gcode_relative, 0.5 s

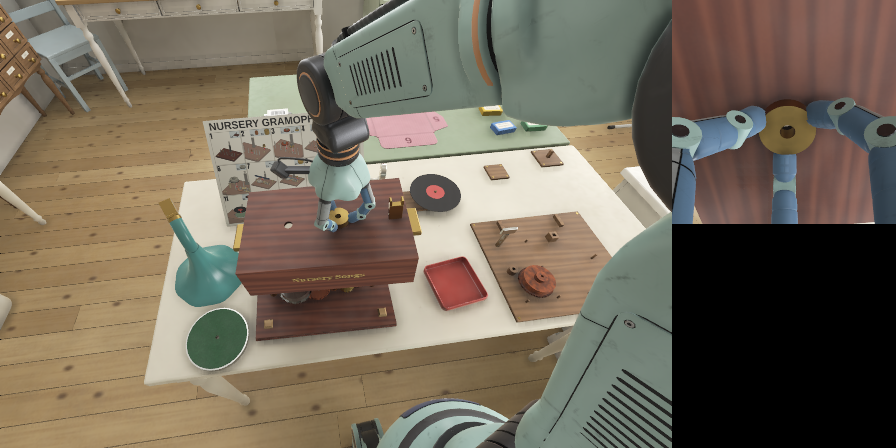R 383 145 308, 0 -2 -100, 76 -65 1, 30, tips 0 -22 145, 23 12 147, -18 11 144. Base. Head -8 54. Camera 43 200 759, 58 -8 -81, -14 -99 0

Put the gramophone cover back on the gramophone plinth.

G91 G1 X-0.3 Y10.7 Z-50.4 A0.4 B0.4 C7.7 S15.5
